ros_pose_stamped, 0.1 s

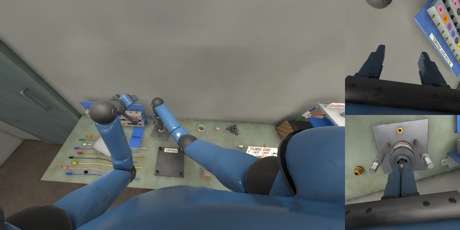R 594 -12 143, 0 0 -100, 41 91 0, 6. L 530 124 475, 76 -15 -63, -21 86 -46, 64. Base. Camera 103 -13 902, 58 -11 -81, -19 -98 0
right_pose: {position: {x: 0.5939, y: -0.0118, z: 0.1433}, orientation: {x: 0.209, y: 0.978, z: 0.000, w: 0.001}}
right_gripper: {position: 0.0063}
left_pose: {position: {x: 0.5296, y: 0.1240, z: 0.4746}, orientation: {x: -0.195, y: 0.881, z: -0.175, w: 0.394}}
left_gripper: {position: 0.0638}
base: {forward: 0.0000, left: 0.0000, turn_left: 0.000}

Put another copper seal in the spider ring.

right_pose: {position: {x: 0.5934, y: -0.0127, z: 0.1400}, orientation: {x: 0.397, y: 0.918, z: 0.000, w: 0.001}}
right_gripper: {position: 0.0002}
left_pose: {position: {x: 0.5296, y: 0.1239, z: 0.4746}, orientation: {x: -0.195, y: 0.881, z: -0.175, w: 0.394}}
base: {forward: -0.0001, left: -0.0001, turn_left: 0.000}
